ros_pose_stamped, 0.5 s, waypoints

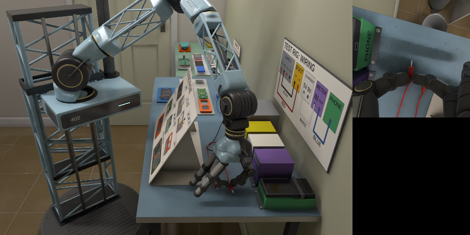R 690 242 21, 10 -11 -99, -43 -90 6, 4, tips 0 -16 157, 30 114 166, 0 11 160, -30 113 167. Base. Camera 1170 -339 683, -70 53 -49, 60 80 1
pose: {position: {x: 0.6898, y: 0.2417, z: 0.0211}, orientation: {x: 0.973, y: -0.220, z: 0.059, w: 0.042}}
gripper: {position: 0.0035}
thumb: {thumb_x: 0.0000, thumb_y: -0.0159, thumb_z: 0.1572}
index: {index_x: 0.0303, index_y: 0.1144, index_z: 0.1658}
middle: {middle_x: 0.0000, middle_y: 0.0109, middle_z: 0.1597}
ring: {ring_x: -0.0303, ring_y: 0.1129, ring_z: 0.1669}
base: {forward: 0.0000, left: 0.0000, turn_left: 0.000}

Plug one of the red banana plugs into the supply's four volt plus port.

pose: {position: {x: 0.6745, y: 0.2691, z: 0.0980}, orientation: {x: 0.982, y: -0.133, z: 0.131, w: -0.020}}
gripper: {position: 0.0004}
thumb: {thumb_x: 0.0000, thumb_y: -0.0119, thumb_z: 0.1553}
index: {index_x: 0.0303, index_y: 0.1116, index_z: 0.1683}
middle: {middle_x: 0.0000, middle_y: 0.0047, middle_z: 0.1569}
ring: {ring_x: -0.0303, ring_y: 0.1099, ring_z: 0.1683}
base: {forward: 0.0001, left: 0.0000, turn_left: 0.000}
